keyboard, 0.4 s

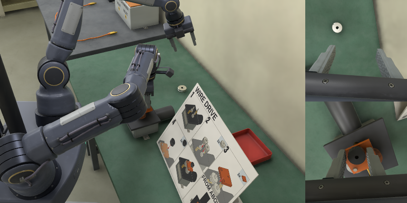R -25 900 1040, 0 100 0, 5 0 -100, 36. L 129 769 1246, 31 94 14, 95 -32 4, 72. Base. Camera 1023, 0 65 76, 100 0 0

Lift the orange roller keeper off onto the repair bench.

R> a1 f1 e34
